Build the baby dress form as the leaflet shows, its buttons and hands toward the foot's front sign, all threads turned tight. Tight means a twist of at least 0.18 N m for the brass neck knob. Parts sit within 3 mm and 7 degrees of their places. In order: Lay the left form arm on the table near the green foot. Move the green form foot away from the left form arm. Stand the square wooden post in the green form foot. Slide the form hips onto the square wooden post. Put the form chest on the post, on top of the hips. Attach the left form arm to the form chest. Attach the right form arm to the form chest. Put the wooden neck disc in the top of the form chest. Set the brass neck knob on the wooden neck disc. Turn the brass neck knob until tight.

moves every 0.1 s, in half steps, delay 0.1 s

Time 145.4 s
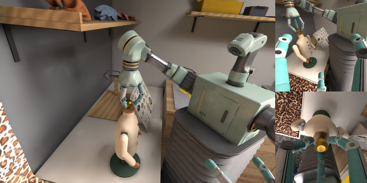C528 R495582373500600500532500595041t500472646i525514647m475514647e498536442 L561582296479507598590463522142t500582647i571459647m429459647e632614249

R503498503500364500500
R503498503500364500500
R505498504500364500500
R503498503500364500500
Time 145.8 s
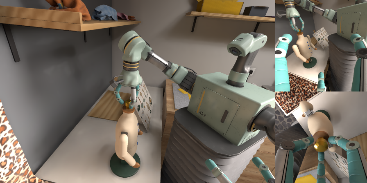C528 R496582373500600500454500589041t500472646i525514647m475514647e499534443 L561582296479507598590463522142t500582647i571459647m429459647e632614249

R503498503500368500500
R502498505500390500500
R500498504500416500500
R500498504500450500500
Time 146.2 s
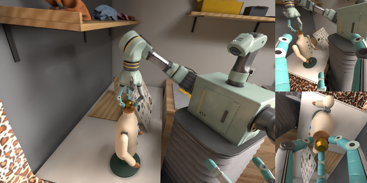C528 R496582373500600500405500531041t500472646i525514647m475514647e500532443 L561582296479507598590463522142t500582647i571459647m429459647e632614249

R501498503
hold
hold
hold
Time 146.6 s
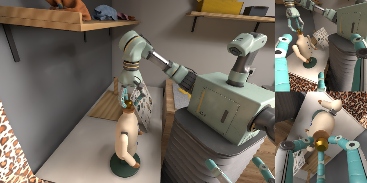C528 R496582373500600500400500510041t500472646i525514647m475514647e500532443 L561582296479507598590463522142t500582647i571459647m429459647e632614249

hold
hold
R501500503
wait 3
Rt500503501i496498500m504498500
R503498503500502500500t500504501i495498500m504497500
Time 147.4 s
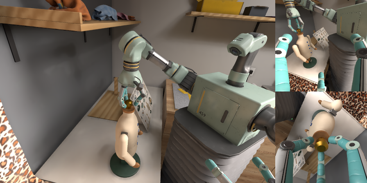C528 R496582373500600500401500510041t500472646i525514647m475514647e500532443 L561582296479507598590463522142t500582647i571459647m429459647e632614249

Rt500504500i495498500m504497500
R501498503500506500500t500506500i495497500m504497500
R501498503500522500500t500506500i498499500m505497500
R501498503500546500500t500501500m501500500
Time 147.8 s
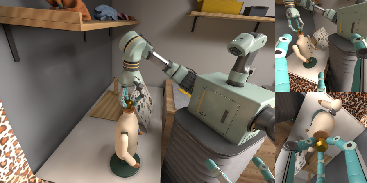C528 R496582373500600500401500512031t500477647i521512647m479512647e500532443 L561582296479507598590463522142t500582647i571459647m429459647e632614249

R501498503500582500500t500506496i489494495m509494495
R499498502498612499500t500513493i480489489m517489490
R500498500497630501500t500518491i474487485m523486486
R500496500499636502500i475488486
